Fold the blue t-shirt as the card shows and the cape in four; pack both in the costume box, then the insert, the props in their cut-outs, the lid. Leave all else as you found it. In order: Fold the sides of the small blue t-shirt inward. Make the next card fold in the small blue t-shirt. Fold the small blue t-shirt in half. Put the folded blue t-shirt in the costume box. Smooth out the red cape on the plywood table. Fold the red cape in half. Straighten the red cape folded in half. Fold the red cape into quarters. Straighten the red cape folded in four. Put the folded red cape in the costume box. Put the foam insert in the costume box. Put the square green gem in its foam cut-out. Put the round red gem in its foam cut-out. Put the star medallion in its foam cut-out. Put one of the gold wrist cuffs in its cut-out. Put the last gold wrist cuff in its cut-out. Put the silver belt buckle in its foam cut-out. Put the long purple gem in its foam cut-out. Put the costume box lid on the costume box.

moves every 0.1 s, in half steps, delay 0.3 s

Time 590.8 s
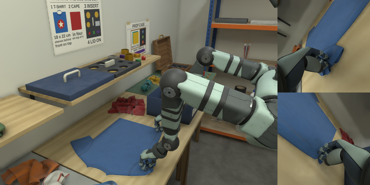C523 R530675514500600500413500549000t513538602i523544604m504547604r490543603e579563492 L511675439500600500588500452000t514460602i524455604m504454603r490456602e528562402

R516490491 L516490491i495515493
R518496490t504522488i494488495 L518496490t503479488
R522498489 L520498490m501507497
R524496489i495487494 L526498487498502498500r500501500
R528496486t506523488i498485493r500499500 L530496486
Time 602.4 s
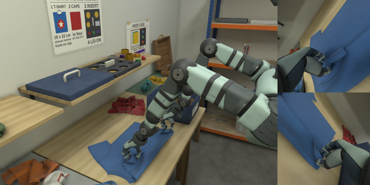C523 R540670510504600498413504549023t513522605i518557605m503557605r489557602e582554495 L494671450504600498587496452023t513478604i517443605m503443605r490443602e538558419

R505502497513500526500 L507502496513500526500
R502502498512500520500 L505502497512500520500
R500502498507500515500 L500500500509500514500
R495502503504500507500 L491498506
R489502508 L484498511
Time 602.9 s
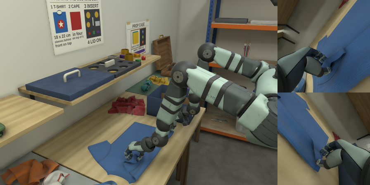C523 R541670509482598510414480548023t513522605i518557605m503557605r489557602e580559493 L495672450482598510586520453023t513478604i517443605m503443605r490443602e539561422

R484502509 L476498513
R482502510 L472498514
R482500510 L472496514
R481500508 L474496513
R482498510 L474498513
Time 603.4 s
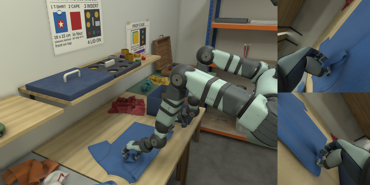C523 R537671511478597513415475547023t513522605i518557605m503557605r489557602e579562493 L490671452478597512585526453023t513478604i517443605m503443605r490443602e539564422

R482498510 L472498514
R482498510 L471496516
R482498512 L473496516
R482498512 L474498513
R482498510t500499500i500501500m500502500r500502500 L476496513t500502500i500498500m500498500r500498500
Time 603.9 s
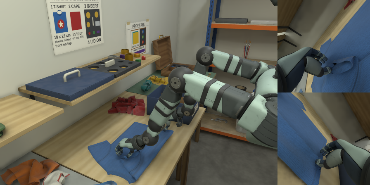C523 R532671514478597513415475547023t513522605i518557605m503557605r489557602e579563493 L482671457478597512585525453023t513478604i517443605m503443605r490443602e537567422

R482496510497500496500i500502500 L478494513497500496500
R484494509494500491500 L478492513494500491500
R484488509493500487500t500499500 L480488512493500487500
R482484510493500487500 L482484510493500487500
R484480509493500487500 L481480508493500487500
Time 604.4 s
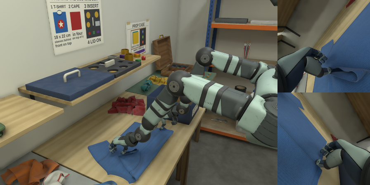C523 R526671518481598510415479548025t513521605i518558605m503558605r489559602e579563494 L474670461481598510586521453026t512480604i518442605m503442605r489441602e536570421

R486478509493500487500 L483478507493500487500
R486474509494500489500 L485476507494500489500
R485474507494500489500 L487476509494500489500
R487478507494500489500 L491478506494500491500
R491482506496500493500 L495482503496500493500
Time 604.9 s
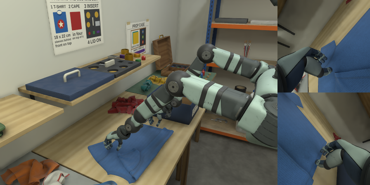C523 R522667520492600505413491549026t513520604i518559605m503558605r489559602e580560495 L470666463492600504587509452026t512480604i518441605m503441605r489441602e535569420

R496486503497500495500 L496486503497500495500
R498492500
R500496500 L502496500
hold
hold
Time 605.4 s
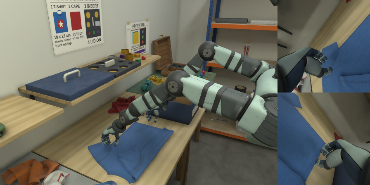C523 R519662522500600500413500549026t513520604i518559605m503558605r489559602e581557495 L467662465500600500588500452026t512480604i518441605m503441605r489441602e535569419

R502498500
hold
R502498502 L502498500
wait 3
R502498498 B503500500
B511500500
L500500500 B522500500
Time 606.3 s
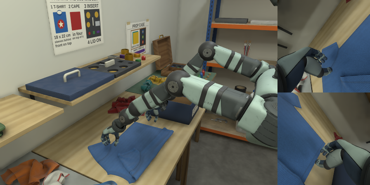C523 R519662522500600500413500549026t513520604i518559605m503558605r489559602e581557495 L467662465500600500588500452026t512480604i518441605m503441605r489441602e535569419

L496504501500500498500 B532500500
B538500500
B540500499
B537500499
B530500500
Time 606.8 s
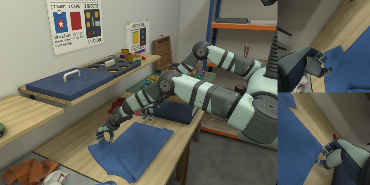C523 R507662528500600500413500549026t513520604i518559605m503558605r489559602e570558502 L456662471500600500588499452026t512480604i518441605m503441605r489441602e523570425

B521500500
L507494496
hold
hold
hold
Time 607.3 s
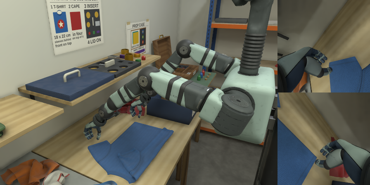C523 R495662536500600500413500549026t513520604i518559605m503558605r489559602e558557509 L443662479500600500587499452026t512480604i518441605m503441605r489441602e511569433

hold
hold
hold
hold
hold
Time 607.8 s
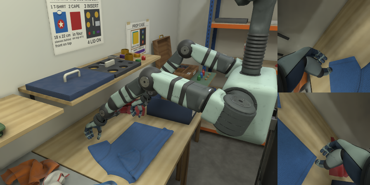C523 R496662535500600500413500549026t513520604i518559605m503558605r489559602e558558509 L444662478500600500587499452026t512480604i518441605m503441605r489441602e511570432

R504502499 L504502497
R502510500 L502510500
R500518500 L500518500
R500522500 L502522500
R502524500 L502526498
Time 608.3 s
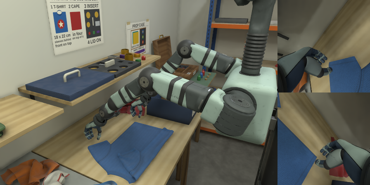C523 R496662535500600500413500549026t513520604i518559605m503558605r489559602e558558509 L444663478500600500587500452026t512480604i518441605m503441605r489441602e511570432

R504526497 L502524500
R502524498 L502526500
R502524500 L502524500
R502518500 L502520498
R502512500 L502512498
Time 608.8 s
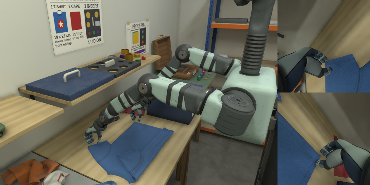C523 R496670535500600500413500549026t513520604i518559605m503558605r489559602e556564510 L444670479500600500587500452026t512480604i518441605m503441605r489441602e510577433

hold
hold
hold
R502500500 L504500499
R502504500 L504502499
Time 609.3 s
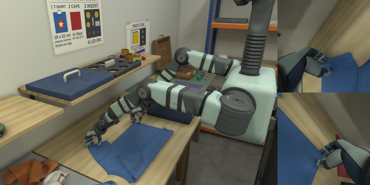C523 R496673536500600500413500549026t513520604i518559605m503558605r489559602e556567510 L444673479500600500587500452026t512480604i518441605m503441605r489441602e510580433

R502506500 L502504500
R502504500 L502504500
R502504498 L504506497
R502504498 L504504497
R502504498 L502504498
R502506500 L502506498
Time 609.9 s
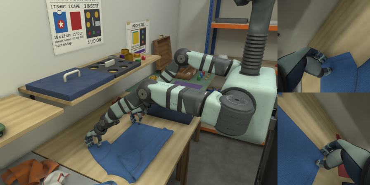C523 R496675536500600500413500549026t513520604i518559605m503558605r489559602e556568510 L444675479500600500587500452026t512480604i518441605m503441605r489441602e510582433

L502506498500500500500
hold
Rt500501500r500497500 L504506497t500497500i500502500m500502500r500503500
Rt501511498i500494499m500497499r500494500 L504508497t501490498i500504499r500505500
Rt502520494i500489497m500495498 Lt502478493i500511497m500506498r500505500
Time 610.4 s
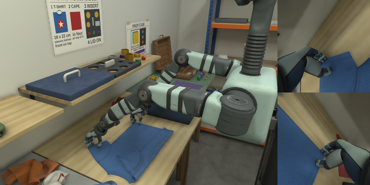C523 R496675536500600500413500549026t513520604i518558605m503558605r489559602e556569510 L444675479500600500587500452026t512480604i518442605m503442605r489441602e510583433

R502508498t502526491i499486496m500493498 Lt503471489i500516495m500508497r500504500
Rt502522490i499487495m500493498r500497500 Lm500507498r500503500
Rt502515493m500494499r500497500 Lt502487494i499509497m500506499r500503500
Rt502512494i500491497r500497500 Lt502489495i499510497r500503500
R504504499t501509496i500492498m500497500 L504506499t501493498i499509498m500503500r500503500
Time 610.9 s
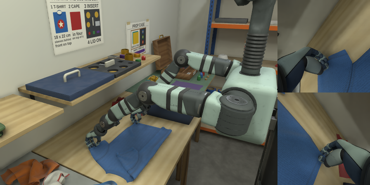C523 R495675536500600500413500549001t514537600i517549603m503551603r489553602e555569510 L443676479500600500587500452000t514461599i518451603m503449603r490447602e510583433

R504506499t501505498i500494499m500498500r500498500 Lt501497500i500506499r500504500
Rt500501501i500496500m500499501r500498500 Lt500500501i500504500m500501501
Rt500499501i500498500m500500501r500498500 Lt500502502i500503500r500503500
Rt499498501i500499500r500498500 L505508497t500505502i500500501m500500501r500503500
Rt500500501i500498500m500500501r500498500 Lm500499501r500501500
Rt500499501i500499500 Lt500505502i500498501m500498501r500498500
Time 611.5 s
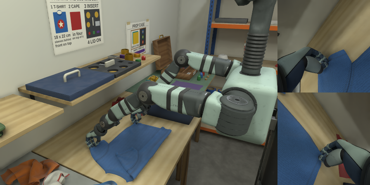C523 R495675536499600501413499549001t514536602i517549604m503549604r489548602e555569510 L443675479499600500588501452000t513462601i518453604m503452604r490453602e510583433

Rt500507498i500495499m500498500 Lt500506502i500496501
Rt502517492i500489496m500495498r500499500 Lt500499500i500499500m500500501r500501500
Rt502518491i500488495m500494498 L505508497t501492497i500503499m500502500r500503500
Rt502517492r500499500 Lt502487495i500506498m500503499
Rt502520489i499486494m501494497r500499500 Lt503482492i499510497m500505498
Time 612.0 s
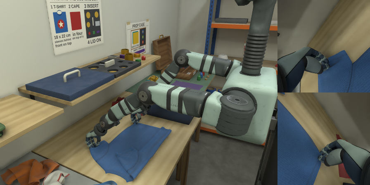C523 R495675536499600501413499549000t514536602i517548604m503549604r489546602e555569510 L443675479499600501588501452002t513467603i517453604m503452604r490452602e510583433

Rt502522488i499485494m501493497r500499500 Lt503481490i499511495m500505498
Rr500499500 Lt503482490i499512495r500501500
Lt504482490i499513494m501505498
Rt502522488r500499500 Lm501505498r500501500
R500500500500500500500m500494498r500499500 L500500498500500500500t501508505i502499502m500500502r500503500
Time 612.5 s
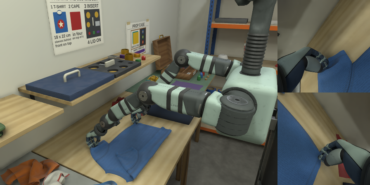C523 R495675536499600501413499549000t515537602i520547604m504547604r489545602e556569510 L444675479499600500587501452000t512458600i517454604m503455603r490456602e510583433

L500500498t502505504i504501501m500502501r500506500
Rt502522488i495485493r500499500 Lt502503503i503503501m500503501
Lt501498501i501505500m500504500
Ri497484493r500499500 Lm500505500
Rt504521488i501482492m501494497 Lt500496500i500506499m500505500
